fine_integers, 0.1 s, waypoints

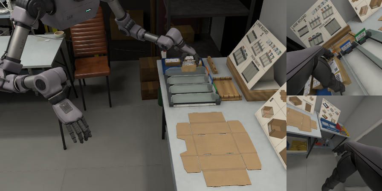R 468 -407 270, 0 0 -100, 100 0 0, 96, tips 15 -12 123, 26 105 124, 5 106 125, -16 106 122, -40 102 103. L 443 503 133, 0 0 -100, -76 -65 0, 85, tips 15 3 125, 25 -97 126, 5 -98 125, -15 -98 122, -38 -92 108. Base. Camera 1181 -862 1016, -51 62 -59, 78 62 -2
46766,-40669,27000,-22210,-22219,5,9600,1501,-1206,12306,2592,10544,12443,500,10634,12532,-1610,10619,12174,-3972,10203,10318,44311,50303,13316,-28507,13156,-55,8518,1482,269,12476,2512,-9732,12555,500,-9765,12538,-1534,-9773,12176,-3763,-9244,10757,0,0,0

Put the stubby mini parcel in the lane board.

46758,-40642,26974,-22210,-22220,5,9600,1499,-1201,12307,2591,10539,12445,500,10631,12533,-1610,10615,12175,-3972,10200,10320,44312,50286,9241,-28562,13069,-45,7026,1586,-2161,12573,2425,-8483,12697,500,-8903,12544,-1539,-9232,12249,-3721,-9256,10754,-15,18,-2
